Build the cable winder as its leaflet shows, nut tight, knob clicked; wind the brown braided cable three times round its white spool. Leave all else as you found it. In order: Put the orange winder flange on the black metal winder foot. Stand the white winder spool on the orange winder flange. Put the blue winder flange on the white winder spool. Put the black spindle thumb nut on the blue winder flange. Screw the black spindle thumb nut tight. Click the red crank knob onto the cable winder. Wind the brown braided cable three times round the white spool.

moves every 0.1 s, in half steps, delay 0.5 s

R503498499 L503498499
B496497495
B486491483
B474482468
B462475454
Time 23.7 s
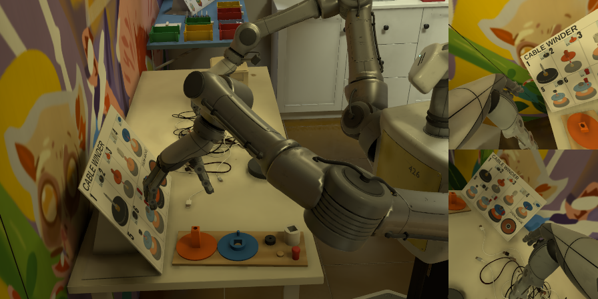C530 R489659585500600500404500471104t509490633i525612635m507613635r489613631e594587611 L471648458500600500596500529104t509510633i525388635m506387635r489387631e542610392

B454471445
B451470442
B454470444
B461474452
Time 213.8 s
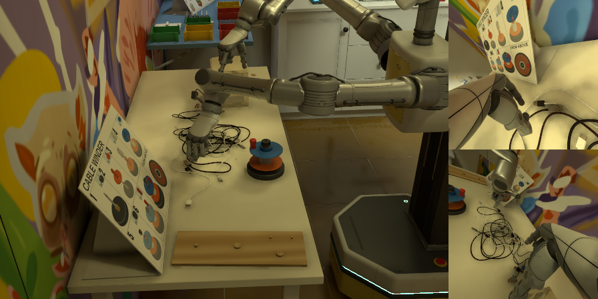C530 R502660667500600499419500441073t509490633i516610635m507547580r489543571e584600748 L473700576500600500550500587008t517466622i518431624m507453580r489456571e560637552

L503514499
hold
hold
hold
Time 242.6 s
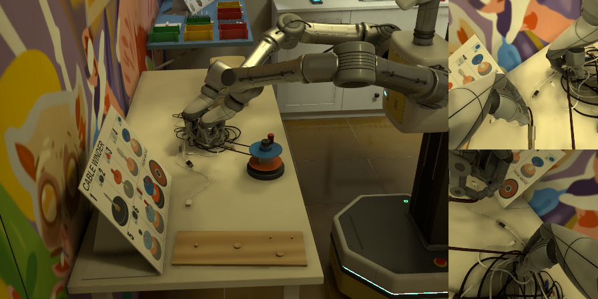C530 R470701615500600500413500450000t519547622i520556624m507548568r489547560e556632688 L487688584499600500599501511000t519451623i519439624m507451568r489454560e577606535

Rt504527485 L597510541t504473483e510472515
Rt504527485 L601508525t504473483e514476504
R503498502t504527485 L604506508t504473483e521478492
Rt504527485 L605502492t504473483e526480480
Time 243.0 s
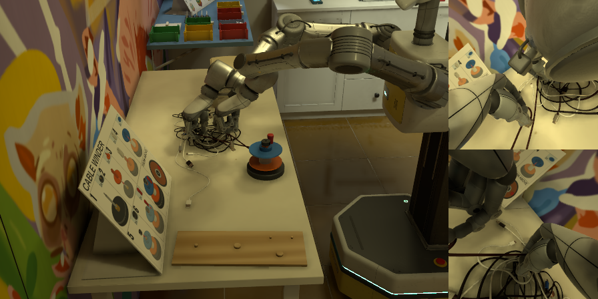C530 R470701615500600500413500450000t519547622i520556624m507548568r489547560e556632688 L501689600498600500599502511000t519451623i519439624m507451568r489454560e577600542

Rt504527485 L600500475t504473483e533484468
Rt504527485 L595500461t504473483e538488455
Rt504527485 L589502443t504473483e546494441
Rt504527485 L579500433t504473483
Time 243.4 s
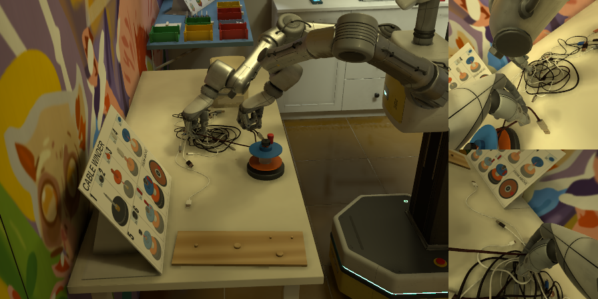C530 R470701615500600500413500450000t519547622i520556624m507548568r489547560e556632688 L522691606498600501599502511000t519451623i519439624m507451568r489454560e581593543

Rt504527485 L568500424t504473483
Rt504527485 L557498422t504473483
Rt504527485 L541500434t504473483
Rt504527485 L527500451t504473483
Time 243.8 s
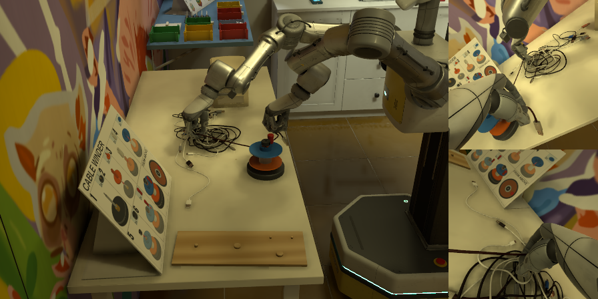C530 R470701615500600500413500450000t519547622i520556624m507548568r489547560e556632688 L541691598498600501599502511000t519451623i519439624m507451568r489454560e590590534

Rt504527485 L513500473t504473483
Rt504527485 Lt504473483
Rt504527485 Lt504473483
Rt504527485 Lt504473483
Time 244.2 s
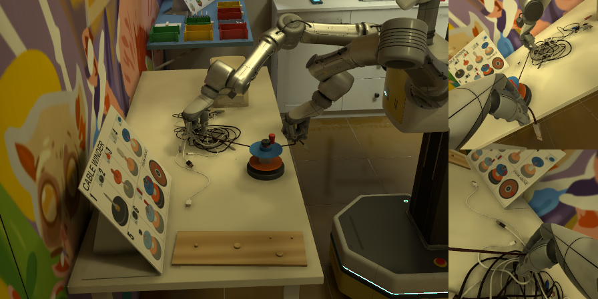C530 R470701614500600500413500450000t519547622i520556624m507548568r489547560e556632688 L553691583498600501599502511000t519451623i519439624m507451568r489454560e604593517

Rt504527485 L503498499t504473483
Rt504527485 Lt504473483
Rt504527485 Lt504473483
Rt504527485 Lt504473483
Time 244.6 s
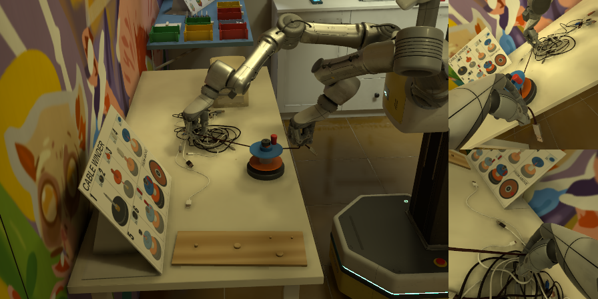C530 R470701615500600500413500450000t519547622i520556624m507548568r489547560e556632688 L554691579499600501599501511000t519451623i519439624m507451568r489454560e608594513

Rt504527485 Lt504473483
Rt504527485 Lt504473483
Rt504527485 Lt504473483
Rt504527485 Lt504473483
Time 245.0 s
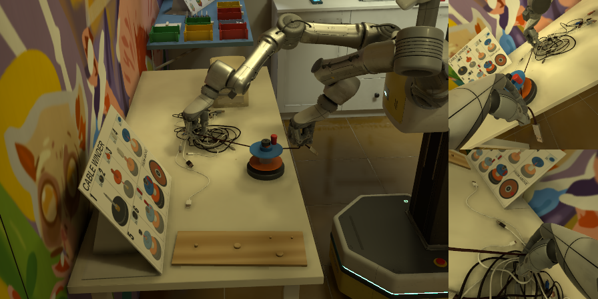C530 R470701615500600500413500450000t519547622i520556624m507548568r489547560e556632688 L554691579499600500599501511000t519451623i519439624m507451568r489454560e608594513

Rt504527485 Lt504473483
Rt504527485 Lt504473483
Rt504527485 Lt504473483
Rt504527485 Lt504473483
Rt504527485 Lt504473483
Rt504527485 Lt504473483
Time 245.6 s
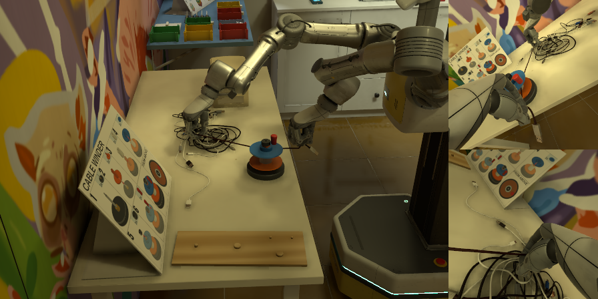C530 R470701615500600500413500450000t519547622i520556624m507548568r489547560e556632688 L554691579499600500599501511000t519451623i519439624m507451568r489454560e608594513

Rt504527485 Lt504473483
Rt504527485 Lt504473483
Rt504527485 L503498502t504473483
Rt504527485 Lt504473483
Rt504527485 Lt504473483
Rt504527485 Lt504473483
Rt504527485 Lt504473483
Rt504527485 Lt504473483
Rt504527485 Lt504473483
Rt504527485 Lt504473483
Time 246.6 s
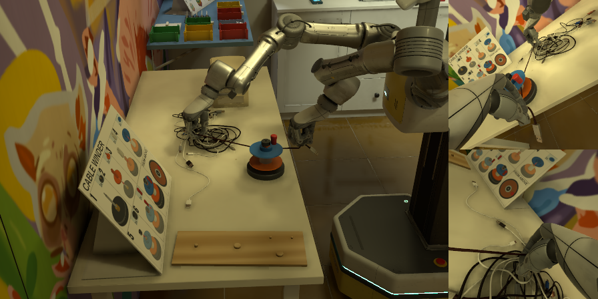C530 R470701615500600500413500450000t519547622i520556624m507548568r489547560e556632688 L555691579499600500599501511000t519451623i519439624m507451568r489454560e608594513

Rt504527485 Lt504473483
Rt504527485 Lt504473483
Rt504527485 Lt504473483
Rt504527485 Lt504473483
Rt504527485 Lt504473483
Rt504527485 Lt504473483
Rt504527485 Lt504473483
Rt504527485 Lt504473483
Rt504527485 Lt504473483
Rt504527485 Lt504473483
Rt504527485 Lt504473483
Rt504527485 Lt504473483
Rt504527485 Lt504473483
Rt504527485 Lt504473483
Rt504527485 Lt504473483
Rt504527485 Lt504473483
Rt504527485 Lt504473483
Rt504527485 Lt504473483
Rt504527485 Lt504473483
Rt504527485 L512498488t504473483e515502490
Rt504527485 L524498470t504473483e538510471
Rt504527485 L536498451t504473483e562536441
Rt504527485 L539498437t504473483e583556426
Rt504527485 L537500429t504473483e595564428
R501500505t504527485 L529500427t504473483e600572436
Rt504527485 L517500424t504473483
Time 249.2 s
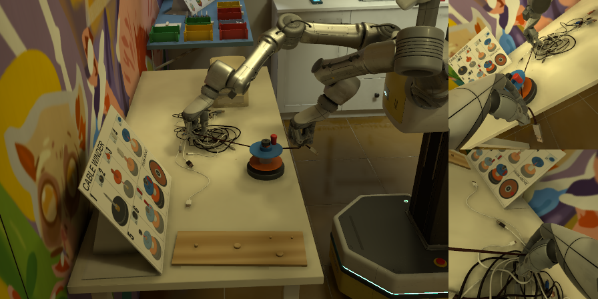C530 R470701615500600500413500450000t519547622i520556624m507548568r489547560e556632688 L556691577499600500599501511000t519451623i519439624m507451568r489454560e612595510

Rt504527485 L509498422t504473483
Rt504527485 L500498421t504473483
Rt504527485 L493498422t504473483
Rt504527485 L483498423t504473483
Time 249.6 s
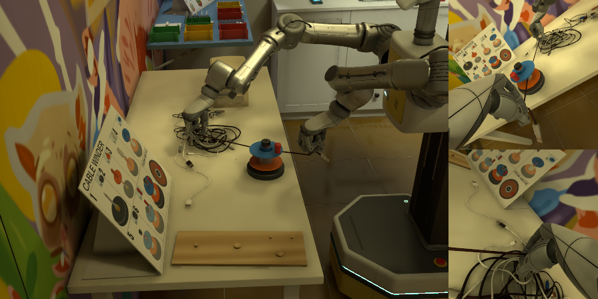C530 R470701614500600500413500450000t519547622i520556624m507548568r489547560e556632688 L563691564499600501599501511000t519451623i519439624m507451568r489454560e632608495

Rt504527485 L476498426t504473483
Rt504527485 L468498428t504473483
Rt504527485 L459498432t504473483
Rt504527485 L445498440t504473483
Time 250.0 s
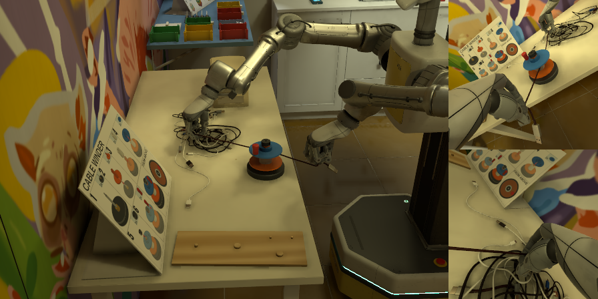C530 R470701615500600500413500450000t519547622i520556624m507548568r489547560e556632688 L563691547499600501599501511000t519451623i519439624m507451568r489454560e650620489

Rt504527485 L432498451t504473483
R501498503t504527485 L416496462t504473483
Rt504527485 L402496473t504473483
Rt504527485 L397496486t504473483
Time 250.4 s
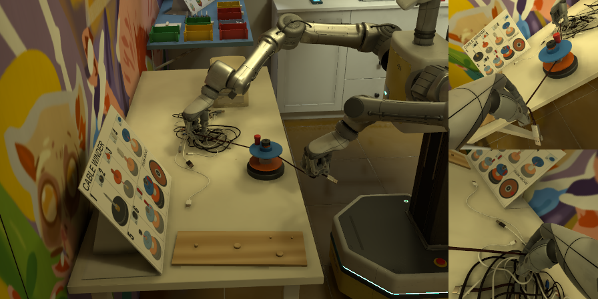C530 R470701615500600500413500450000t519547622i520556624m507548568r489547560e556633688 L557691532500600501599500511000t519451623i519439624m507451568r489454560e654623488

Rt504527485 L394496498t504473483
Rt504527485 L394496510t504473483e392474538
Rt504527485 L397496521t504473483
Rt504527485 L401496535t504473483
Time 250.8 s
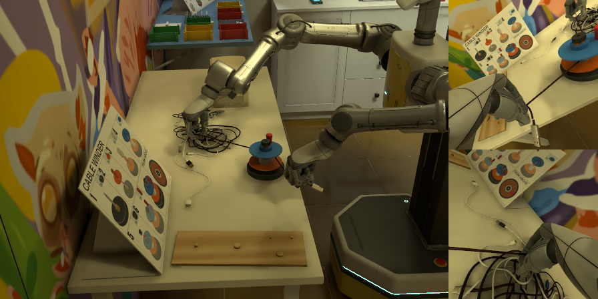C530 R470701615500600500413500450000t519547622i520556624m507548568r489547560e556633688 L541691523500600501599500511000t519451623i519439624m507451568r489454560e640617490

Rt504527485 L404496546t504473483
Rt504527485 L411496557t504473483
Rt504527485 L418496565t504473483e409498560
Rt504527485 L428496576t504473483
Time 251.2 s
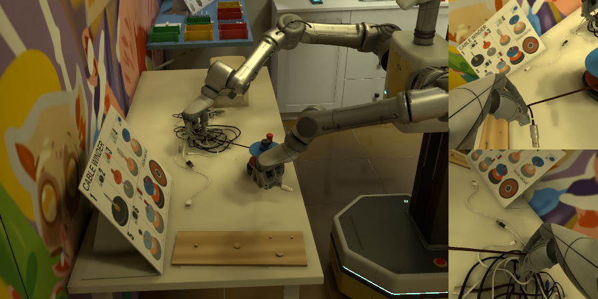C530 R470701615500600500413500450000t519547622i520556624m507548568r489547560e556632688 L519691523501600501599499511000t519451623i519439624m507451568r489454560e619612498

Rt504527485 L436494585t504473483
Rt504527485 L448496592t504473483
Rt504527485 L461494598t504473483
R503498502t504527485 L474490603t504473483e447488566
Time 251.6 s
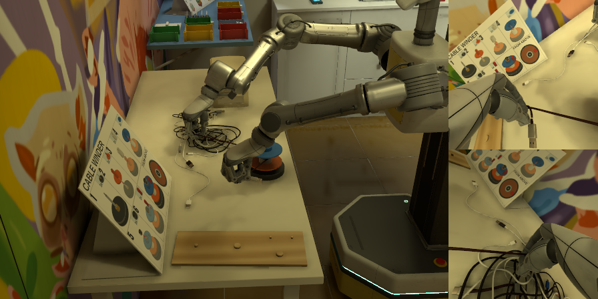C530 R470701615500600500413500450000t519547622i520556624m507548568r489547560e556632688 L499691534501600501599499511000t519451623i519439624m507451568r489454560e599611509

Rt504527485 L487490606t504473483e455482569
Rt504527485 L503490606t504473483
Rt504527485 L514490606t504473483
Rt504527485 L530490603t504473483
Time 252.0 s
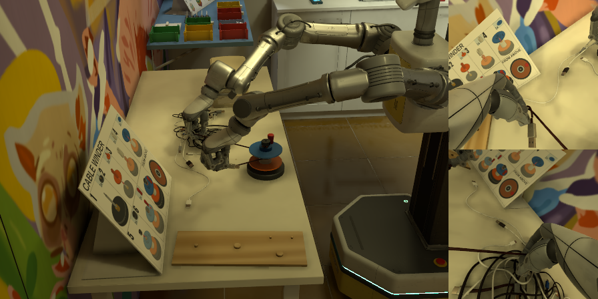C530 R470701615500600500413500450000t519547622i520556624m507548568r489547560e556632688 L486691552500600500599500511000t519451623i519439624m507451568r489454560e585610522

Rt504527485 L544494600t504473483
Rt504527485 L557498592t504473483e491468551
Rt504527485 L567500583t504473483e498464547
Rt504527485 L580504570t504473483e503466539
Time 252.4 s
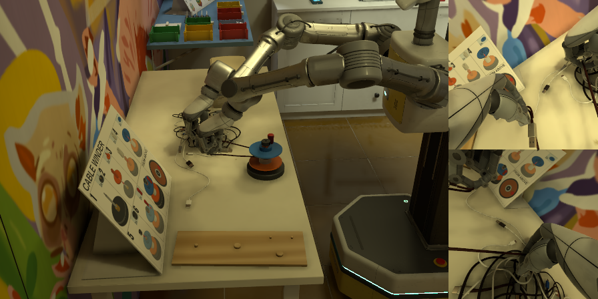C530 R470701615500600500413500450000t519547622i520556624m507548568r489547560e556632688 L484690574499600500599500511000t519451623i519439624m507451568r489454560e578605535

R503500502t504527485 L590506560t504473483e508468530
Rt504527485 L599506544t504473483e514468520
Rt504527485 L605506531t504473483e518470513
Rt504527485 L607504512t504473483e523472500
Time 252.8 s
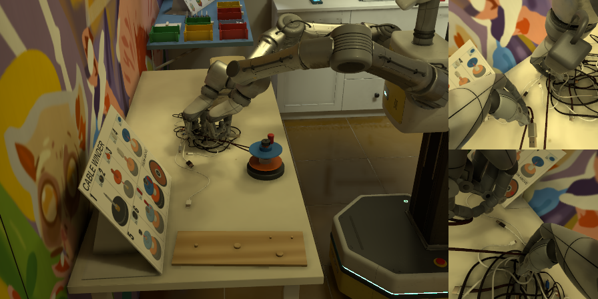C530 R470701615500600500413500450000t519547622i520556624m507548568r489547560e556632688 L494689594499600500599501511000t519451623i519439624m507451568r489454560e577597545

Rt504527485 L607502496t504473483e529474487
Rt504527485 L605500476t504473483i506526483e533478471
Rt504527485 L600500459t504473483e540484456
Rt504527485 L593500444t504473483e542500432
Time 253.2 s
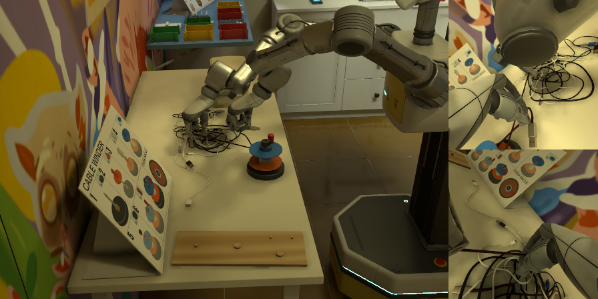C530 R470702615500600500413500450000t519547622i520556624m507548568r489547560e556632688 L510690604498600501599502511000t519451623i519439624m507451568r489454560e580591549

Rt504527485 L584502431t504473483e547520407
R502498501t504527485 L571500423t504473483e556526401
Rt504527485 L559500419t504473483e563540393
Rt504527485 L542500432t504473483e555540410
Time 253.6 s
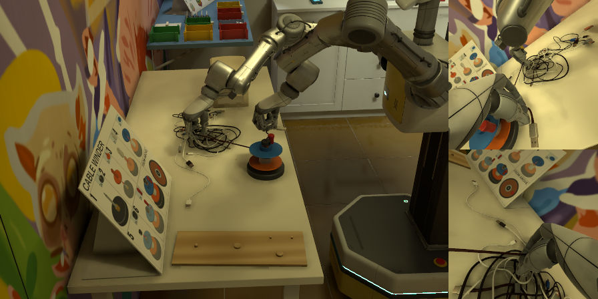C530 R470701615500600500413500450000t519547622i520556624m507548568r489547560e556632688 L534691603498600501599502511000t519451623i519439624m507451568r489454560e589583544

Rt504527485 L527500451t504473483e544530440
Rt504527485 L512500475t504472482
Rt504527485 Lt504472482
Rt504527485 L504500500t504472482
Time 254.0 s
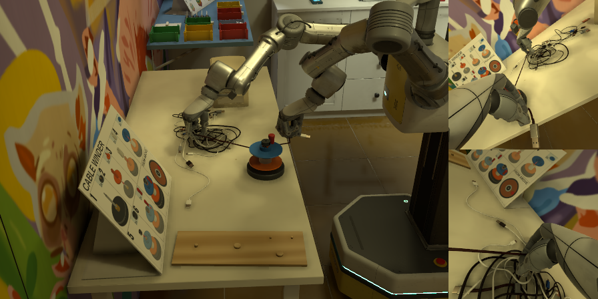C530 R470702615500600500413500450000t519547622i520556624m507548568r489547560e556633688 L549691590498600501599502511000t519452623i519439624m507451568r489454560e598586529

Rt504527485 Lt504472482
Rt504527485 Lt504472482
Rt504527485 Lt504472482
Rt504527485 Lt504472482
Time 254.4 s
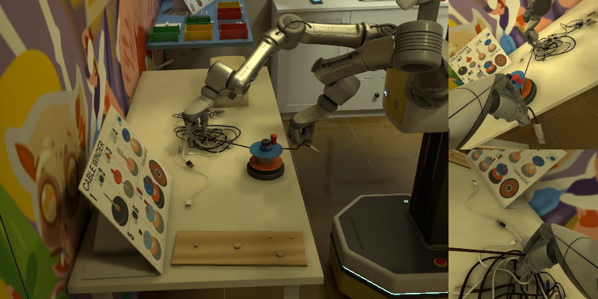C530 R470702615500600500413500450000t519547622i520556624m507548568r489547560e556633688 L554691579499600501599501511000t519452623i519439624m507451568r489454560e608592515

Rt504527485 Lt504472482
Rt504527485 Lt504472482
Rt504527485 Lt504472482
Rt504527485 Lt504472482
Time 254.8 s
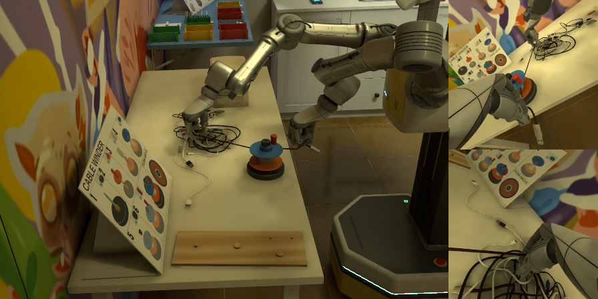C530 R470702615500600500413500450000t519547622i520556624m507548568r489547560e556633688 L555691579499600500599501511000t519452623i519439624m507451568r489454560e608592515

Rt504527485 Lt504472482
Rt504527485 Lt504472482
Rt504527485 Lt504472482
Rt504527485 Lt504472482
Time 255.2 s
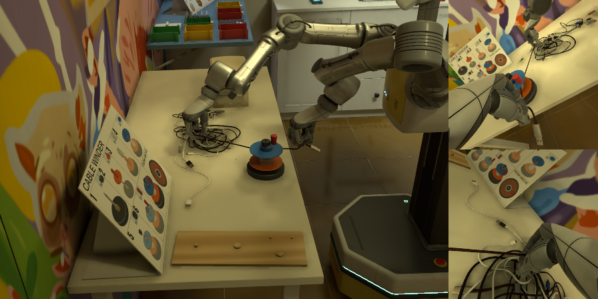C530 R470702615500600500413500450000t519547622i520556624m507548568r489547560e556633688 L555691579499600500599501511000t519452623i519439624m507451568r489454560e608592515

Rt504527485 Lt504472482
Rt504527485 Lt504472482
Rt504527485 Lt504472482
Rt504527485 Lt504472482
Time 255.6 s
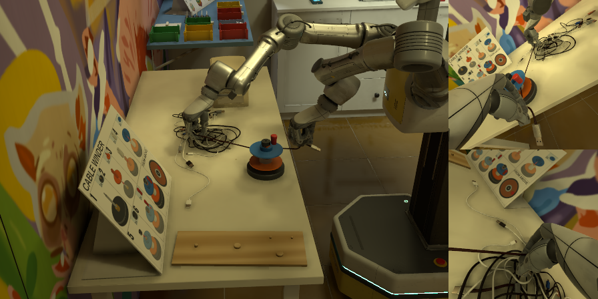C530 R470702615500600500413500450000t519547622i520556624m507548568r489547560e556633688 L555691579499600500599501511000t519451623i519439624m507451568r489454560e608592515

Rt504527485 Lt504472482
Rt504527485 Lt504472482
Rt504527485 Lt504472482
Rt504527485 Lt504472482
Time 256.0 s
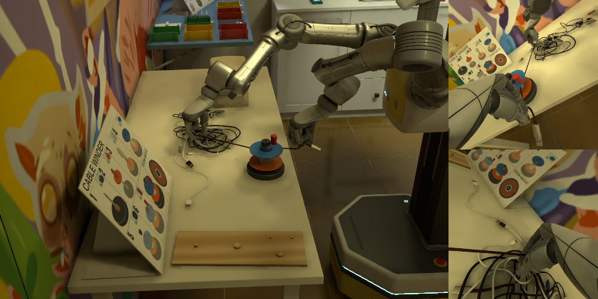C530 R470702615500600500413500450000t519547622i520556624m507548568r489547560e556633688 L555691579499600500599501511000t519451623i519439624m507451568r489454560e608592515

Rt504527485 Lt504472482
Rt504527485 Lt504472482
Rt504527485 Lt504472482
Rt504527485 Lt504472482
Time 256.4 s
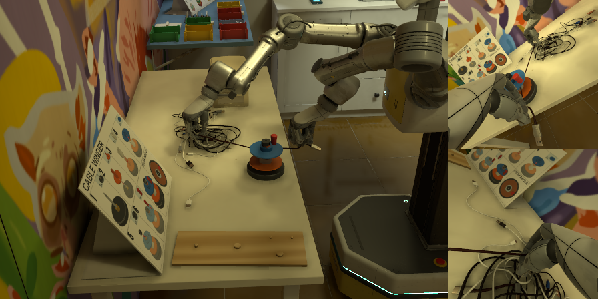C530 R470702615500600500413500450000t519547622i520556624m507548568r489547560e556633688 L555691579499600500599501511000t519451623i519439624m507451568r489454560e608592515

Rt504527485 Lt504472482
Rt504527485 Lt504472482
Rt504527485 Lt504472482
Rt504527485 Lt504472482
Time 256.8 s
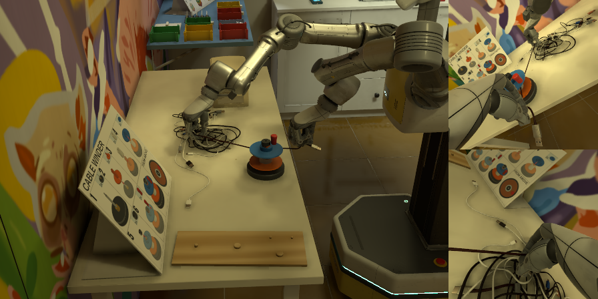C530 R470702615500600500413500450000t519547622i520556624m507548568r489547560e556633688 L555691579499600500599501511000t519451623i519439624m507451568r489454560e608592515

Rt504527485 Lt504472482
Rt504527485 Lt504472482
Rt504527485 Lt504472482
Rt504527485 Lt504472482
Rt504527485 Lt504472482
Rt504527485 Lt504472482
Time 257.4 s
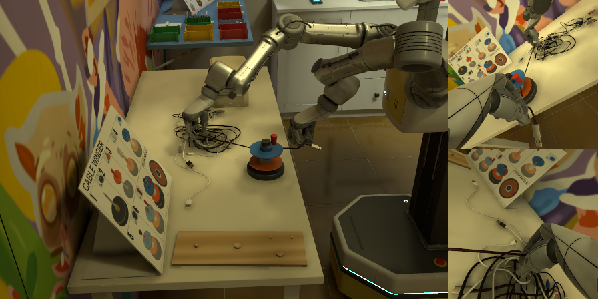C530 R470702615500600500413500450000t519547622i520556624m507548568r489547560e556633688 L555691579499600500599501511000t519451623i519439624m507451568r489454560e608592515

Rt504527485 Lt504472482
Rt504527485 Lt504472482
Rt504527485 Lt504472482
Rt504527485 Lt504472482
Rt504527485 Lt504472482
Rt504527485 Lt504472482
Rt504527485 Lt504472482
Rt504527485 Lt504472482
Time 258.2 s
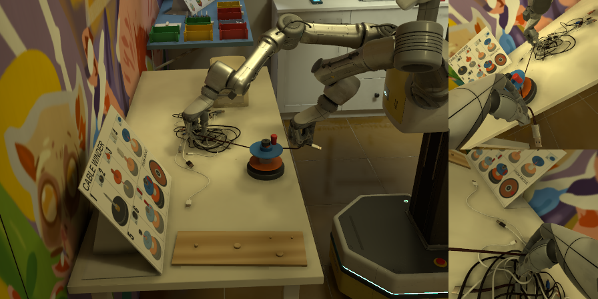C530 R470702615500600500413500450000t519547622i520556624m507548568r489547560e556633688 L555691579499600500599501511000t519451623i519439624m507451568r489454560e608592515

Rt504527485 Lt504472482
Rt504527485 Lt504472482
Rt504527485 Lt504472482
Rt504527485 Lt504472482
Rt504527485 Lt504472482
Rt504527485 Lt504472482
Rt504527485 Lt504472482
Rt504527485 Lt504472482
Rt504527485 Lt504472482
Rt504527485 Lt504472482
Rt504527485 Lt504472482
Rt504527485 Lt504472482
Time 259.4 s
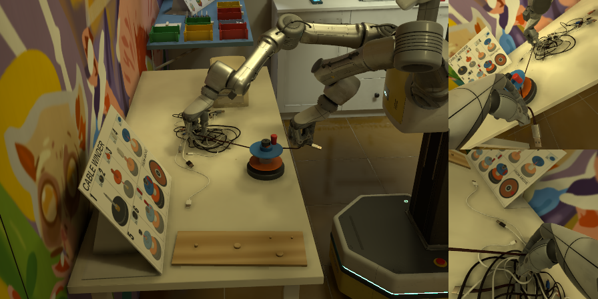C530 R470702615500600500413500450000t519547622i520556624m507548568r489547560e556633688 L555691579499600500599501511000t519451623i519439624m507451568r489454560e608592515

Rt504527485 Lt504472482
Rt504527485 Lt504472482
Rt504527485 Lt504472482
Rt504527485 Lt504472482
Rt504527485 Lt504472482
Rt504527485 Lt504472482
Rt504527485 Lt504472482
Rt504527485 L510498492t504472482
Rt504527485 L520498477t504472482e528528461
Rt504527485 L531498458t504472482e551542442
Rt504527485 L536498442t504472482e573550431
Rt504527485 L534500434t504472482e589562427
Rt504527485 L526500427t504472482
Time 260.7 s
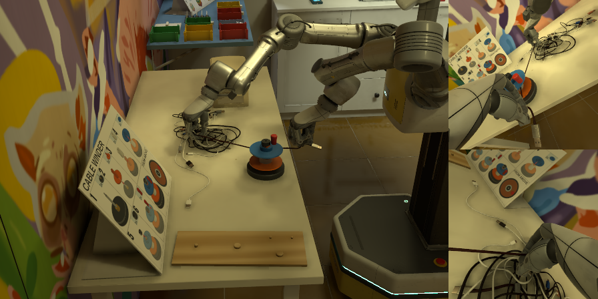C530 R470702615500600500413500450000t519547622i520556624m507548568r489547560e556633688 L555691578499600500599501511000t519451623i519439624m507451568r489454560e609592514

Rt504527485 L518500425t504472482
Rt504527485 L510498424t504472482
Rt504527485 L500498426t504472482
Rt504527485 L491498425t504472482
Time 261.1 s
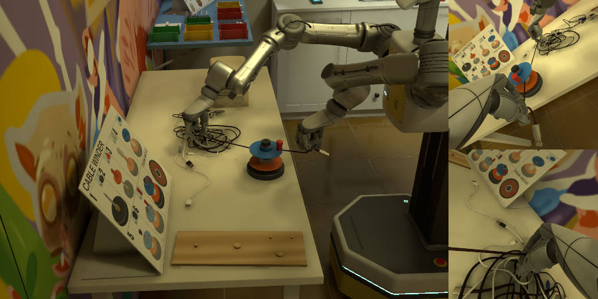C530 R470701614500600500413500450000t519547622i520556624m507548568r489547560e556632688 L561691567499600501599501511000t519451623i519439624m507451568r489454560e624603500

Rt504527485 L485498426t504472482
Rt504527485 L478496427t504472482
Rt504527485 L472496430t504472482
Rt504527485 L464498435t504472482
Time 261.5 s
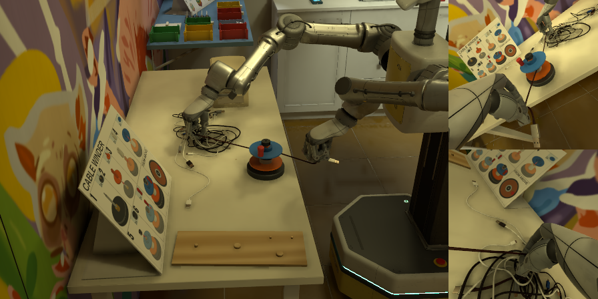C530 R470701615500600500413500450000t519547622i520556624m507548568r489547560e556633688 L563692551499600501599501511000t519451623i519439624m507451568r489454560e644616490

Rt504527485 L448498442t504472482
Rt504527485 L432498451t504472482
Rt504527485 L416496465t504472482
R501500503t504527485 L406496475t504472482
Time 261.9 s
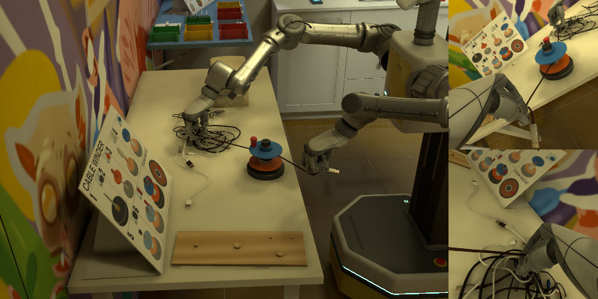C530 R470702615500600500413500450000t519547622i520556624m507548568r489547560e556633688 L558691536500600501599500511000t519451623i519439624m507451568r489454560e653623488

Rt504527485 L399496487t504472482
Rt504527485 L397496498t504472482
Rt504527485 L397496509t504472482
Rt504527485 L399496522t504472482
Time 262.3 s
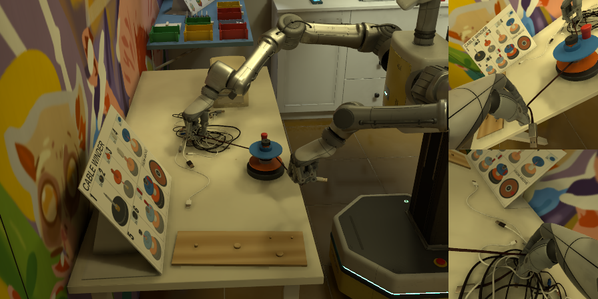C530 R470702615500600500413500450000t519547622i520556624m507548568r489547560e556633688 L544692525500600501599500511000t519451623i519439624m507451568r489454560e645619489

Rt504527485 L403496536t504472482
Rt504527485 L405498547t504472482
Rt504527485 L411496557t504472482
Rt504527485 L418496568t504472482
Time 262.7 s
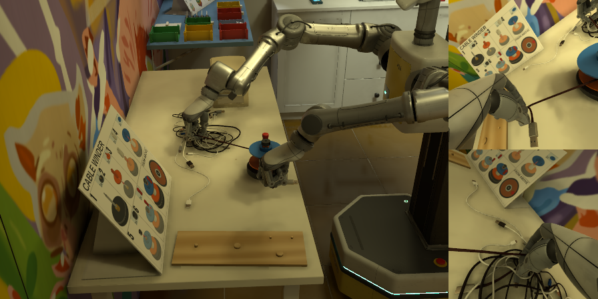C530 R470702615500600500413500450000t519547622i520556624m507548568r489547560e556633688 L523691524501600501599499511000t519451623i519439624m507451568r489454560e624613495

Rt504527485 L428496579t504472482
Rt504527485 L439496585t504472482
Rt504527485 L451496592t504472482e429494565
Rt504527485 L461496598t504472482i506526482e437490567
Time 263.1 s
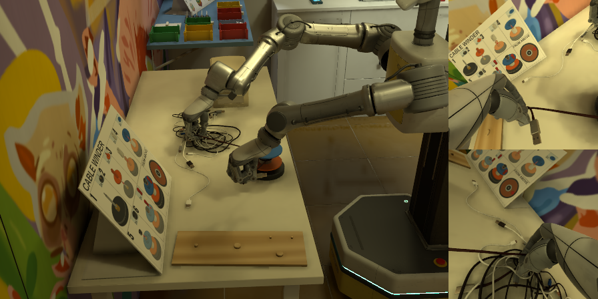C530 R470702615500600500413500450000t519547622i520556624m507548568r489547560e556633688 L503691533501600501599499511000t519452623i519439624m507451568r489454560e605612505

Rt504527485 L475494601t504472482e444490567
Rt504527485 L489492602t504472482e455486564
Rt504527485 L505492603t504472482
Rt504527485 L516494602t504472482
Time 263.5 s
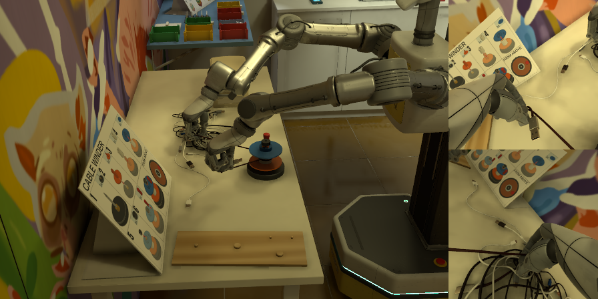C530 R470702615500600500413500450000t519547622i520556624m507548568r489547560e556633688 L489691550500600501599500511000t519452623i519439624m507451568r489454560e589611517

Rt504527485 L530496599t504472482
Rt504527485 L542496594t504472482
Rt504527485 L557496589t504472482
Rt504527485 L569498580500498500500t504472482e497466545
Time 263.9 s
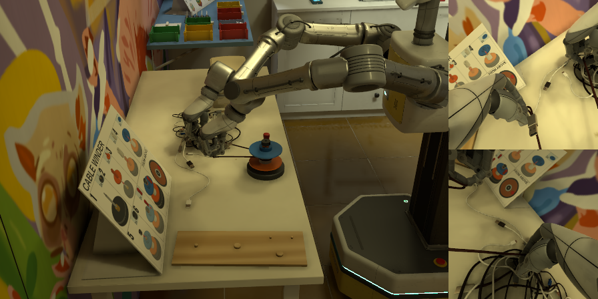C530 R470702615500600500413500450000t519547622i520556624m507548568r489547560e556633688 L486690571499600500599501511000t519452623i519439624m507451568r489454560e580607530

Rt504527485 L581502568500494500500t504472482e501464542
Rt504527485 L589506554500486500500t504472482e502466540
Rt504527485 L595512540501480498500t504472482e503470539
Rt504527485 L600518526499474497500t504472482
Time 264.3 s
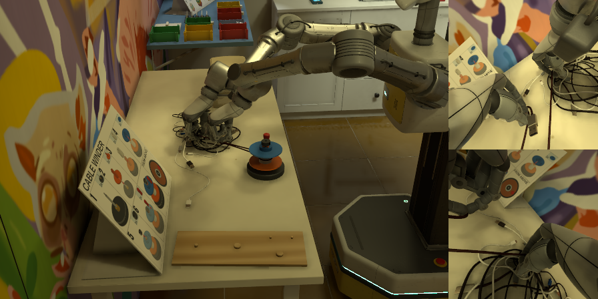C530 R470702615500600500413500450000t519547622i520556624m507548568r489547560e556633688 L494690591499600500599501511000t519452623i519439624m507451568r489454560e577601540

Rt504527485 L602526509499472497500t504472482
Rt504527485 L599534493499472497500t504472482
Rt504527485 L591540479499474497500t504472482
Rt504527485 L583546470499474497500t504472482e490508513
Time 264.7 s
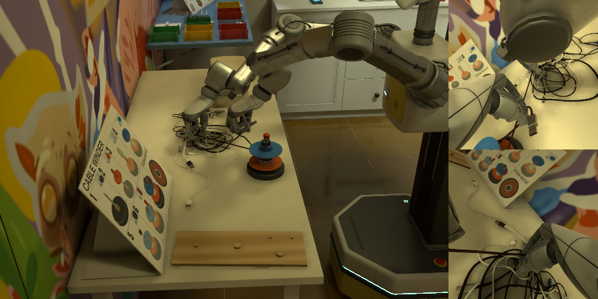C530 R470702615500600500413500450000t519547622i520556624m507548568r489547560e556633688 L512692603498600501598502520000t519452623i519439624m507451568r489454560e579592548

Rt504527485 L568542471499478497500t504472482
R502498504t504527485 L549532480498484499500t504472482
Rt504527485 L530520488499490497500t504472482
Rt504527485 L516510496t504472482
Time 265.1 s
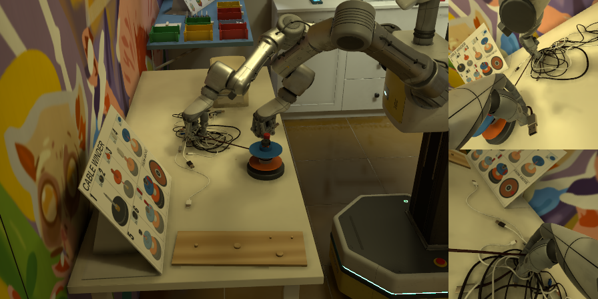C530 R470702615500600500413500450000t519547622i520556624m507548568r489547560e556633688 L532698602498600501592502539000t519452623i519439624m507451568r489454560e579589552

Rt504527485 Lt504472482
Rt504527485 Lt504472482
Rt504527485 L503502502498500499500t504472482
Rt504527485 Lt504472482
